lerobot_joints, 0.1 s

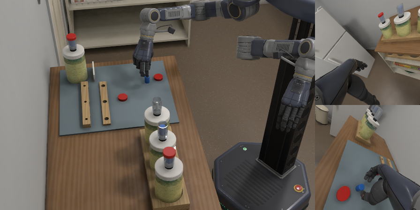R joints 91 62 -75 92 85 -75 -42, 431 -415 931, 0 0 -100, 83 56 0, 33, tips 15 23 124, 24 71 126, 7 70 125, -10 40 66, -22 39 60. L joints -58 81 56 137 -78 -98 -51, 355 237 1084, 0 0 -100, -94 -34 0, 96, tips 15 12 123, 21 -106 124, 4 -106 125, -13 -107 122, -28 -104 102. Torso joints 586. Base. Camera 1417 803 2158, -48 -56 -67, -76 65 0
{"right_j1.pos": 91.4, "right_j2.pos": 61.5, "right_j3.pos": -75.3, "right_j4.pos": 91.6, "right_j5.pos": 85.1, "right_j6.pos": -75.3, "right_j7.pos": -41.6, "right_grip.pos": 35, "right_thumb_x.pos": 15.2, "right_thumb_y.pos": 22.6, "right_thumb_z.pos": 124.0, "right_index_x.pos": 23.7, "right_index_y.pos": 71.0, "right_index_z.pos": 125.6, "right_middle_x.pos": 6.6, "right_middle_y.pos": 70.5, "right_middle_z.pos": 125.1, "right_ring_x.pos": -9.7, "right_ring_y.pos": 40.1, "right_ring_z.pos": 66.2, "right_little_x.pos": -21.5, "right_little_y.pos": 38.7, "right_little_z.pos": 59.7, "left_j1.pos": -58.4, "left_j2.pos": 81.3, "left_j3.pos": 55.5, "left_j4.pos": 136.9, "left_j5.pos": -78.4, "left_j6.pos": -98.3, "left_j7.pos": -50.6, "left_grip.pos": 100, "left_thumb_x.pos": 15.1, "left_thumb_y.pos": 12.0, "left_thumb_z.pos": 123.1, "left_index_x.pos": 21.1, "left_index_y.pos": -105.7, "left_index_z.pos": 124.2, "left_middle_x.pos": 4.0, "left_middle_y.pos": -106.2, "left_middle_z.pos": 125.3, "left_ring_x.pos": -12.5, "left_ring_y.pos": -106.9, "left_ring_z.pos": 121.5, "left_little_x.pos": -28.1, "left_little_y.pos": -104.4, "left_little_z.pos": 102.2, "t1.pos": 585.8, "forward.pos": 0.0, "left.pos": 0.0, "turn_left.pos": 0.0}

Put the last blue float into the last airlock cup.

{"right_j1.pos": 91.4, "right_j2.pos": 60.4, "right_j3.pos": -75.9, "right_j4.pos": 91.1, "right_j5.pos": 84.3, "right_j6.pos": -74.7, "right_j7.pos": -42.3, "right_grip.pos": 35, "right_thumb_x.pos": 15.4, "right_thumb_y.pos": 22.1, "right_thumb_z.pos": 124.0, "right_index_x.pos": 23.5, "right_index_y.pos": 71.9, "right_index_z.pos": 125.4, "right_middle_x.pos": 6.5, "right_middle_y.pos": 70.8, "right_middle_z.pos": 125.1, "right_ring_x.pos": -9.7, "right_ring_y.pos": 40.1, "right_ring_z.pos": 66.2, "right_little_x.pos": -21.4, "right_little_y.pos": 38.6, "right_little_z.pos": 59.7, "left_j1.pos": -58.4, "left_j2.pos": 81.3, "left_j3.pos": 55.5, "left_j4.pos": 136.9, "left_j5.pos": -78.4, "left_j6.pos": -98.3, "left_j7.pos": -50.5, "left_grip.pos": 100, "left_thumb_x.pos": 15.1, "left_thumb_y.pos": 12.0, "left_thumb_z.pos": 123.1, "left_index_x.pos": 21.1, "left_index_y.pos": -105.7, "left_index_z.pos": 124.2, "left_middle_x.pos": 4.0, "left_middle_y.pos": -106.2, "left_middle_z.pos": 125.3, "left_ring_x.pos": -12.5, "left_ring_y.pos": -106.9, "left_ring_z.pos": 121.5, "left_little_x.pos": -28.1, "left_little_y.pos": -104.4, "left_little_z.pos": 102.2, "t1.pos": 585.8, "forward.pos": 0.1, "left.pos": 0.1, "turn_left.pos": 0.0}
